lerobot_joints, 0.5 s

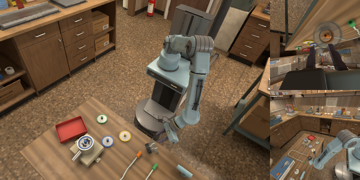R joints -40 54 -1 98 -83 50 -54, 573 255 885, 51 -43 -75, 65 76 0, 33. Torso joints 581. Base. Camera 1064 380 1706, -58 -37 -72, -61 79 9
{"j1.pos": -39.8, "j2.pos": 54.2, "j3.pos": -1.0, "j4.pos": 98.4, "j5.pos": -82.5, "j6.pos": 50.3, "j7.pos": -54.3, "grip.pos": 46, "t1.pos": 581.0, "forward.pos": 0.0, "left.pos": 0.0, "turn_left.pos": 0.0}

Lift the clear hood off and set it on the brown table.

{"j1.pos": -12.5, "j2.pos": 52.4, "j3.pos": 22.6, "j4.pos": 89.0, "j5.pos": -55.2, "j6.pos": 51.3, "j7.pos": -95.8, "grip.pos": 70, "t1.pos": 580.9, "forward.pos": 0.1, "left.pos": 0.1, "turn_left.pos": 0.0}
